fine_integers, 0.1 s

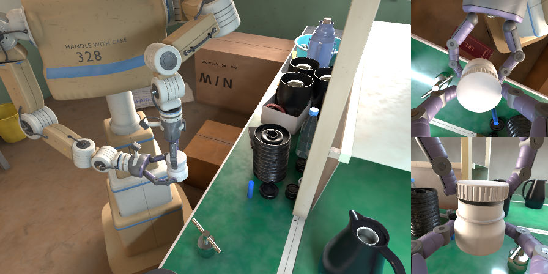R 397 95 210, 55 84 -5, 84 -55 0, 57, tips 0 -37 145, 0 37 146. L 400 99 270, 0 -1 -100, -94 35 0, 52, tips 0 34 146, 0 -35 146. Camera 1020 -46 861, -72 28 -63, 38 93 -2
39690,9492,21029,-16710,-9021,-15866,5700,0,-3664,14550,0,3696,14620,40017,9914,26979,17959,-25742,82,5245,0,3423,14558,0,-3482,14610

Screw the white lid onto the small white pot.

39693,9491,21039,-16706,-9018,-15867,4245,0,-626,13664,0,-619,13072,39960,10020,26943,17961,-25742,83,3789,0,681,13761,0,431,13216
